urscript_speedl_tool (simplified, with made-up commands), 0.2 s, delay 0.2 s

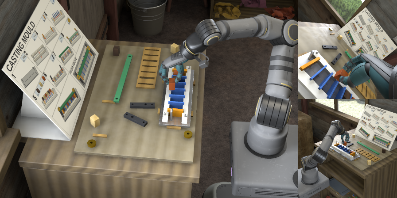R 67 1006 1151, 0 100 0, -100 0 6, 15, tips 13 24 104, 20 51 105, 6 52 105. Base. Camera 1112, -1 69 73, 100 1 0

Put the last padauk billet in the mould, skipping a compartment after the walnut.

speedl(in_tool([0.001, -0.002, 0.004, 0.04, 0.00, 0.02]), a=5)
rq_move(253)
set_thumb([0.000, 0.000, 0.000])
set_index([0.000, 0.000, 0.000])
set_middle([0.000, 0.000, 0.000])
set_base([0.000, 0.000, 0.00])
